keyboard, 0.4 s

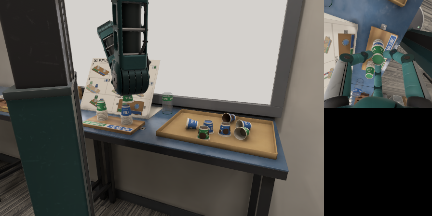R -146 202 834, 1 100 0, -57 1 -82, 30, tips 0 -24 151, 20 11 151, -20 12 152. Base. Camera 356, 0 31 95, 100 1 0

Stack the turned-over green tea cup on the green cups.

> a88 r5 w35 q16 x15 index 0 0 1
